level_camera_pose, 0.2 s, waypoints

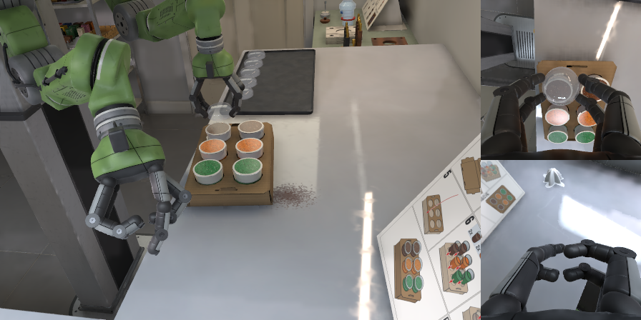R -148 365 358, 24 71 -66, -94 0 -34, 0, tips 0 0 147, 18 11 108, -18 11 108, -18 -11 108. L -93 441 869, 0 100 1, 100 0 -9, 50, tips 19 34 146, 18 -32 146, -18 -33 146, -18 33 146. Base. Camera 545, -5 56 82, 100 9 0
R463591340524571434406500466000t500500500i500500500m500500500r500500500 L477610467500600501600500491050t500500500i500500500m500500500r500500500 B500500500

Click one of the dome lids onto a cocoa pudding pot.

R463591339524571434406500466000 L475610461500600500600500491036t499498500i501503500m501502500r501497500
